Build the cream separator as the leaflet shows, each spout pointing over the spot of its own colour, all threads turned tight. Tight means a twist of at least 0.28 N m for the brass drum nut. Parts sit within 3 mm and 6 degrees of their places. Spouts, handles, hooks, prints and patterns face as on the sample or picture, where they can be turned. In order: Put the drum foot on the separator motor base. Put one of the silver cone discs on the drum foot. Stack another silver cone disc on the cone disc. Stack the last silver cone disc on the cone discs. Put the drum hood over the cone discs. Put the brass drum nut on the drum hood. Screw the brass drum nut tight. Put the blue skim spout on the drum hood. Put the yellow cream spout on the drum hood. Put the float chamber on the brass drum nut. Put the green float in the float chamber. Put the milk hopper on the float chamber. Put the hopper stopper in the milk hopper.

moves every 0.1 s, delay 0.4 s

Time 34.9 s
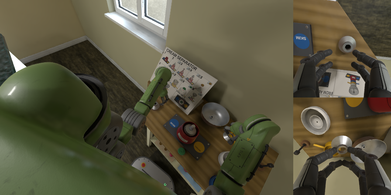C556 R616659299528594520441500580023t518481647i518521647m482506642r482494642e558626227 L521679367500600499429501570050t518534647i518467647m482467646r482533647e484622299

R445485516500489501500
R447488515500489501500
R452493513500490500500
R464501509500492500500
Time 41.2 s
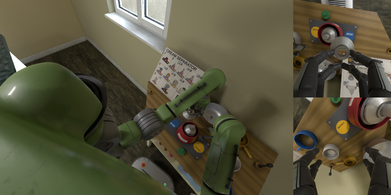C556 R591661286530595502504497600115t518434646i518565647m482565647r482435647e548627217 L566645327500600501428500569031t518523646i518476646m482493641r482505641e501606290

R507511479500520501500 L500502497
R506511479500519500500
R505512479499519500500
R505512478500519501500
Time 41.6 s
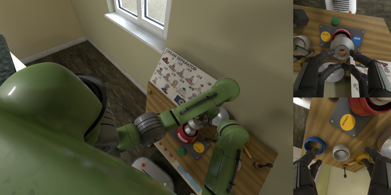C556 R595666278528596493531498595115t518434646i518565647m482565647r482435647e547629215 L570645314500600500428500569031t518523646i518476646m482493641r482505641e502604286

R505512478500520501500
R504511478500519500500
R504511478500519500500
R503511477499519500500
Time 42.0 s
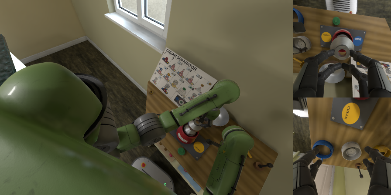C556 R598670269524596486556498583115t518434646i518565647m482565647r482435647e546630213 L570646313500600500428500569031t518523646i518476646m482493641r482505641e502604285

R502511478498520500500
R501512477498519499500
R502511477499519499500
R501511477501519500500
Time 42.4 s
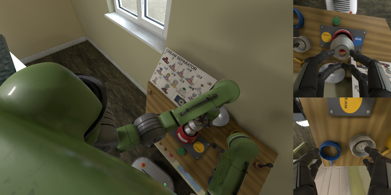C556 R600675260518596480576499565115t518434646i518565647m482565647r482435647e545632211 L570646313500600500428500569031t518523646i518476646m482493641r482505641e502604285

R500511477503519501500
R500511476503519501500
R500512476502518501500
R499514481501515500500
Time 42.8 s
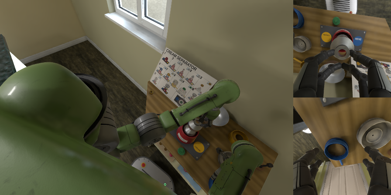C556 R601680251513596475590499544115t518434646i518565647m482565647r482435647e544634209 L570646313500600500428500569031t518523646i518476646m482493641r482505641e502604285

R499516487500510500500
R499511493500505500500
hold
hold
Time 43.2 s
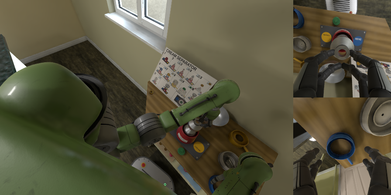C556 R601685242505597475598500518115t518434646i518565647m482565647r482435647e540636207 L570646313500600500428500569031t518523646i518476646m482493641r482505641e502604285

hold
hold
hold
R499499500 L498499500
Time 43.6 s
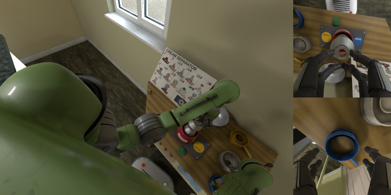C556 R601690237501597476600500506115t518434646i518565647m482565647r482435647e539638206 L570646313500600500428500569031t518523646i518476646m482493641r482505641e502604285

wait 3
L499504500
L498509500
L498515499
L498519499
L499521499
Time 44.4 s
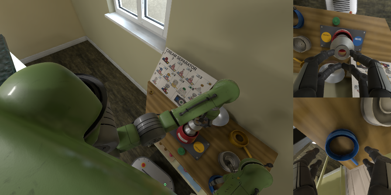C556 R601690237501597476600500506115t518434646i518565647m482565647r482435647e539638206 L570646314500600500428500569031t518523646i518476646m482493641r482505641e502604285

L499521500
L499521500
L499520500
L499517499
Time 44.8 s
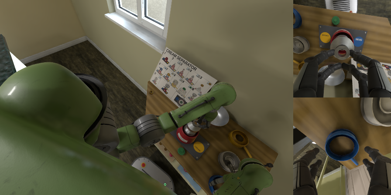C556 R601690237501597476600500506115t518434646i518565647m482565647r482435647e539638206 L570651314500600500428500569031t518523646i518476646m482493641r482505641e501608285

L498513499
L498509499
L499506500
L499503500
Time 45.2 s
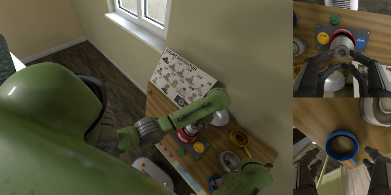C556 R601690237501597476600500506115t518434646i518565647m482565647r482435647e539638206 L570659314500600500428500569031t518523646i518476646m482493641r482505641e500612285

hold
hold
L499499499
Lt500486495i500521493m500505498r500495498
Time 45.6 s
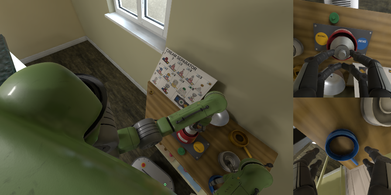C556 R601690237501597476600500506115t518434646i518565647m482565647r482435647e539638206 L570665314500600500428500569031t518523646i518476646m482493641r482505641e500615285

L499500499t500495498i500507498m500502499r500498499
Lt500501500i500499500m500499500r500501500
Lt500501500i500499500m500499500
L499499500t500502500i500498500m500498500r500502500
L499498500t500502500i500498500m500498500r500502500
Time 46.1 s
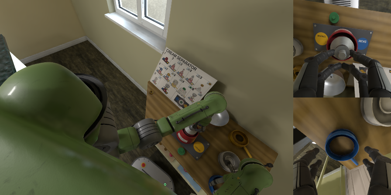C556 R601690237501597476600500506115t518434646i518565647m482565647r482435647e539638206 L570665313500600500428500569032t518523646i518476647m482493641r482505641e500615285

Lt500505500i500495500m500491502r500509502
L499497500t500509500i500491500m500481504r500521504
L499497500t500506500i500494500m500480504r500522504
L499493499i500497500m500484503r500517503
L498489500r500510502
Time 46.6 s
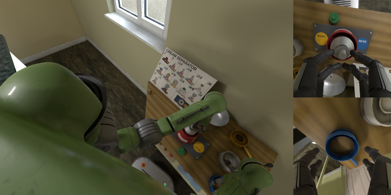C556 R601690237501597476600500506115t518434646i518565647m482565647r482435647e539638206 L570665314500600500428500569038t518527647i518473647m482490641r482508641e500615285

L497481503500499500500m500495501
L493476508500496500500
L486479518500491500500
L478488529500487500500r500501500
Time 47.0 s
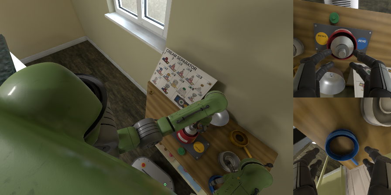C556 R601690237501597476600500506115t518434646i518565647m482565647r482435647e539638206 L570664314500600500428500569051t518534647i518466647m482472646r482528645e500614285

L473498538500484500500
L470506542500482501500t500497500i500503500m500503500r500497500
L470513544500481501500t500495500i500505500m500505500r500495500e491508513
Re500497500 L470518543500481500500t500495500i500505500e491513513
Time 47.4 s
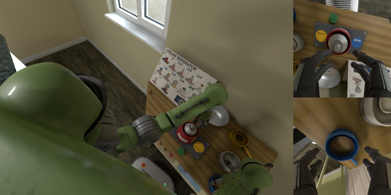C556 R601690237501597476600500506115t518434646i518565647m482565647r482435647e539638206 L567656317500600500424500565051t518534647i518466647m482467647r482533647e499610286

R499500500 L470520542501481500500t500495500i500505500m500505500r500495500
L470519542501481500500t500498499i500503499
L469521542501481500500t500492498i500512497m500511497r500489497
L470520543501482500500t500498500i500503500m500503500r500498500
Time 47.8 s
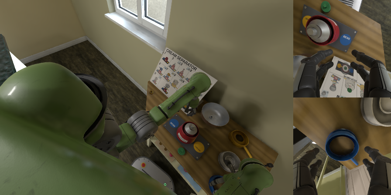C556 R601689237501597476600500506115t518434646i518565647m482565647r482435647e539637206 L555658336500600499409500541045t518530647i518469647m482470647r482530647e495610291

L470520542501482500500t500493498i500511497m500510497r500490497
L470520542501481500500t500502501i500496501m500496501r500504501
L470520542501481500500m500496501r500504501
L470520542501481501500i500494502
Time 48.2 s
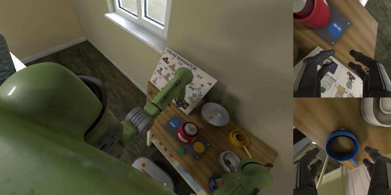C556 R601690237501597476600500506115t518434646i518565647m482565647r482435647e539637206 L544666351500600499402500518036t518526646i518474646m482475646r482525646e492615297

L470520542501481501500
L471520542501482500500
L471520542502482500500
L471519542502482500500
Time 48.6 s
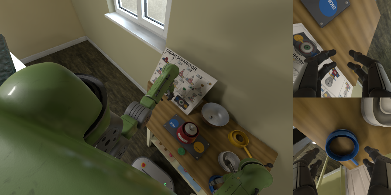C556 R601690237501597476600500506115t518434646i518565647m482565647r482435647e539637206 L531676371500600499401500489032t518524646i518476646m482476646r482524646e490616305

L473518539501482500500
L476517535501484500500
L483517525501489500500
L490516514502494500500
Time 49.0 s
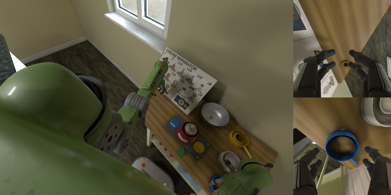C556 R601690237501597476600500506115t518434646i518565647m482565647r482435647e539637206 L519685388500600499407499463034t518525646i518475647m482475646r482525646e488615317

L496510505
L500503500501499500500
hold
hold
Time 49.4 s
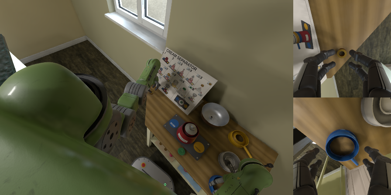C556 R601690237501597476600500506115t518434646i518565647m482565647r482435647e539637205 L510692401500600498416499446034t518525646i518475647m482475646r482525646e487610330

hold
hold
hold
hold
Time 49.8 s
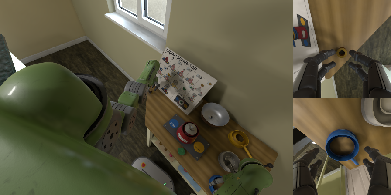C556 R601690237501597476600500506115t518434646i518565647m482565647r482435647e539637206 L510694402500600499417500444034t518525646i518475647m482475646r482525646e487610332

hold
L501499499
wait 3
L500505498
L500512498
L500517498
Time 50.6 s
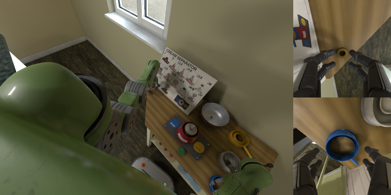C556 R601690237501597476600500506115t518434646i518565647m482565647r482435647e539637206 L510694402500600500417500444034t518525646i518475647m482475646r482525646e487610332

L500516499
L500512499501500500500
L500507499t500498500i500503500m500502500r500498500
L500503499t500492500i500508500m500508500r500492500
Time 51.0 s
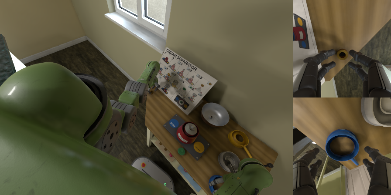C556 R601690237501597476600500506115t518434646i518565647m482565647r482435647e539637206 L510697402500600499417500444034t518525646i518475647m482475646r482525646e487610332

L499501498t500489500i500512500m500512500r500489500
L499501498t500489500i500512500m500512500r500489500
Lt500498499i500504499m500504499r500496499
L499502498t500493497i500511496m500511496r500490496
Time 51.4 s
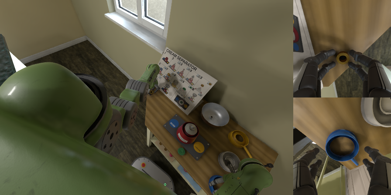C556 R601690237501597476600500506115t518434646i518565647m482565647r482435647e539637206 L510702402500600500417500444032t518524646i518476647m482476646r482525646e488610334

Lt500487494i500519491m500519491r500481491
Lt500484493i500523489m500523489r500477489
Lr500479490
L500498498
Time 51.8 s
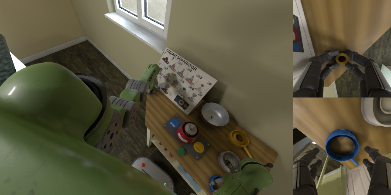C556 R601690237501597476600500506115t518434646i518565647m482565647r482435647e539637206 L510702403500600500417500444015t518515647i518484647m482484647r482516647e488610335

L502489496500499500500m500519491
L505479492500496500500
Re501501501 L512475479500490500500e500512474
L519476467500484500500
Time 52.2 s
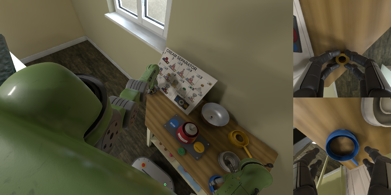C556 R601690237501597476600500506115t518434646i518565647m482565647r482435647e539637206 L510703402500600500417500445009t519513645i518488645m482488645r482513645e488610334

L523477460500481500500
L524477460500480500500
L525479459499480500500
L525480459499480500500
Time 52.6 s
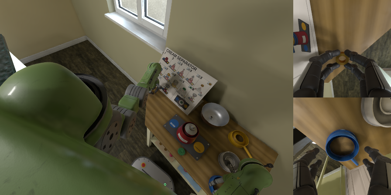C556 R601690237501597475600500506115t518434646i518565647m482565647r482435647e539637205 L512697399500600500421500439009t519513645i518488645m482488645r482513645e488613328

L525479460499480500500
L525479460499480500500
L525478460499480500500
L524479459499480500500
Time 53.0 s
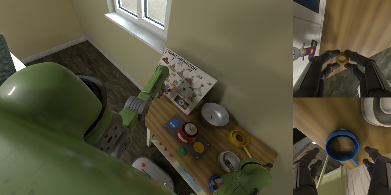C556 R601690237501597476600500506115t518434646i518565647m482565647r482435647e539637206 L523687381500600501443501418009t519513645i518488645m482488645r482513645e488617314

L524479459499480500500
L525479459499479500500
L525479460499479500500
L525479460499480500500
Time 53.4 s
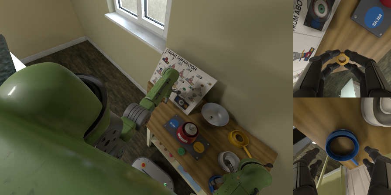C556 R601690237501597476600500506115t518434646i518565647m482565647r482435647e539637206 L533678365500600501467501405009t519513645i518488645m482488645r482513645e489615303

L525479459499480500500e504493486
L524479459500480500500e505499487
L524480459500480500500e506501489
L525479460499480499500e508498490
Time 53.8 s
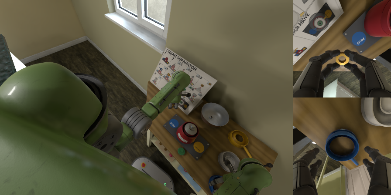C556 R601690237501597476600500506115t518434646i518565647m482565647r482435647e539637206 L542671351500600501492501400009t519513645i518488645m482488645r482513645e489611294

L525479460499480499500e510496492
L524480460499480500500e511495492
L524485461499480500500e512495492
L522491463499481500500e511496492
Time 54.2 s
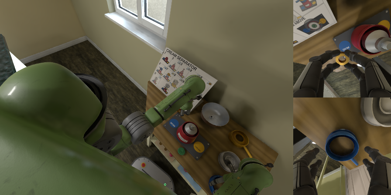C556 R601689237501597476600500506115t518434646i518565647m482565647r482435647e539637206 L552662335499600501520501402009t519513645i518488645m482488645r482513645e491609288

L517501471500485500500
L510507482500491500500
L504507492
L500502497499498499500
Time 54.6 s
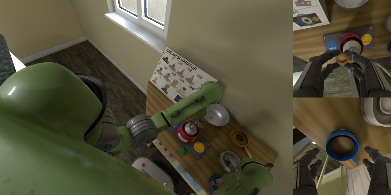C556 R601689237501597476600500506115t518434646i518565647m482565647r482435647e539637206 L562654319500600500546501411009t519513645i518488645m482488645r482513645e494607285

hold
L499499500
hold
hold
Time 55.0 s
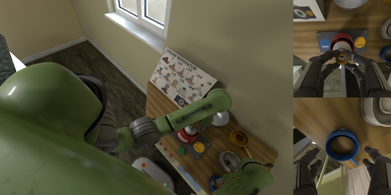C556 R601690238501597476600500506115t518434646i518565647m482565647r482435647e539637206 L567656310499600500559501419009t519513645i518488645m482488645r482513645e497607283

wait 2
L498499500
hold
L498500500
hold
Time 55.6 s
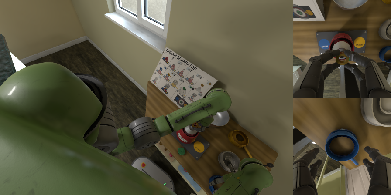C556 R601690237501597476600500506115t518434646i518565647m482565647r482435647e539637206 L567656310500600500560500420009t519513645i518488645m482488645r482513645e497607283

hold
L499499500
L499500500500497500500
L499502500500491500500
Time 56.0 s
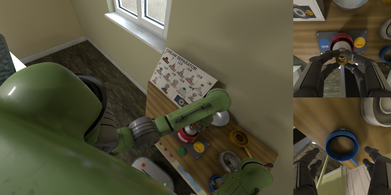C556 R601689237501597476600500506115t518434646i518565647m482565647r482435647e539637206 L567656310500600500560500420009t519513645i518488645m482488645r482513645e497607283

L499504499501486500500
L498505499501484500500
L498506499500487500500
L498508500500493500500
L499507500500510500500
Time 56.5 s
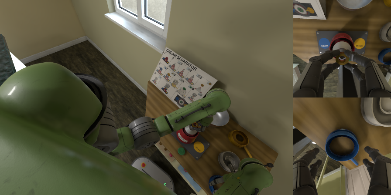C556 R601689237501597476600500506115t518434646i518565647m482565647r482435647e539637206 L567657310500600500566500425009t519513645i518488645m482488645r482513645e496607283

L499504499500534500500
L499500499500552500500
Re500499500 L499500500500558500500e502513501
L499500500500559500500
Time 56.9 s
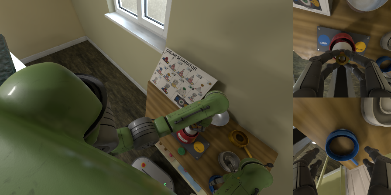C556 R601689238501597476600500506115t518434646i518565647m482565647r482435647e539637206 L567659310500600500576500435009t519513645i518488645m482488645r482513645e496607283

L499500500500560500500
L499500500500560500500
L499500500499559500500
L499500500500559500500
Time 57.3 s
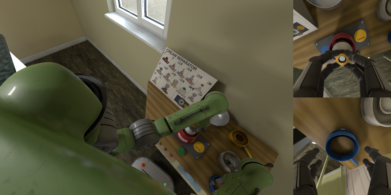C556 R601689238501597476600500506115t518434646i518565647m482565647r482435647e539637206 L567660310500600500515501401009t519512645i518488645m482488645r482513645e496610283

L499500500500559500500
L499500500500559500500
L499500500500559501500
L499500500500559500500
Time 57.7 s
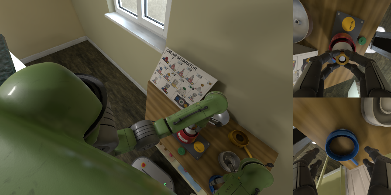C556 R601689238501597476600500506115t518434646i518565647m482565647r482435647e539637206 L567660310500600500445500417009t519512645i518488645m482488645r482513645e497614283

L499500500500559500500
L499500500500559500500e501502500
L499500500500559500500
L499500500500559500500e501501500
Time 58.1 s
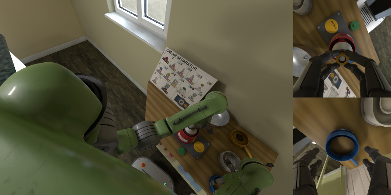C556 R601689238501597476600500506115t518434646i518565647m482565647r482435647e539637206 L567660310500600500400500495009t519512645i518488645m482488645r482513645e498617283

L499499500500559500500e501501500
L499499500500559500500e501499499
L499500500500559500500e500499499
L499499500501559500500
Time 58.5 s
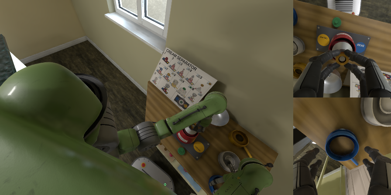C556 R601690238501597476600500506115t518434646i518565647m482565647r482435647e539637206 L567661310500600500429500570009t519512645i518488645m482488645r482513645e498620284

Re500501500 L499499500500559500500e499499499
L499499500500559500500e500498500
L499499500500559500500
L499499500500559499500e500502500
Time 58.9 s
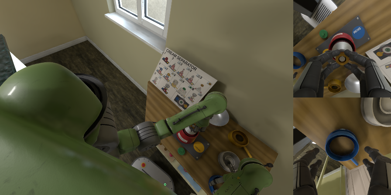C556 R601690238501597476600500506115t518434646i518565647m482565647r482435647e539637206 L567661310500600500504500600009t519512645i518488645m482488645r482513645e498620284

L499499500500559500500e499499500
L499499500500560500500
L499499500500560500500
L499499500500559499500
